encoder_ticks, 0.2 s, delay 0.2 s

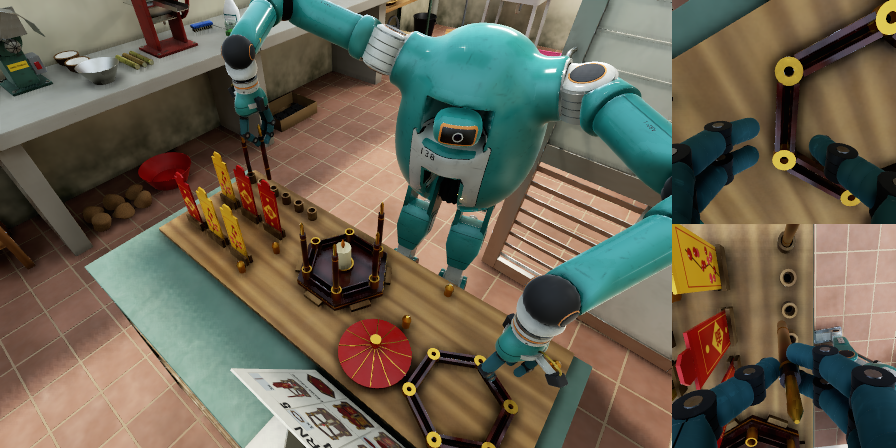R joints 118 113 -110 116 -75 86 31, 320 -461 236, -7 0 -100, -98 16 7, 4, tips 0 -11 146, 12 10 147, -12 11 147. L joints 84 59 -82 78 -87 75 -3, 542 283 83, -1 0 -100, 77 -63 -1, 36, tips 0 27 145, 12 -26 147, -12 -26 147. Torso joints 476. Base. Camera 960 189 776, -60 -39 -70, -52 85 -2
3392,3331,795,3363,1195,3032,2403,4,0,-11,146,12,10,147,-12,11,147,3004,2721,1113,2938,1060,2904,2015,36,0,27,145,12,-26,147,-12,-26,147,476,0,0,2048

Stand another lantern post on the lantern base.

3370,3162,832,3382,1232,2968,2573,0,0,-8,145,12,8,146,-12,8,146,3004,2722,1113,2939,1060,2904,2015,36,0,27,146,12,-26,147,-12,-26,146,476,0,0,2048
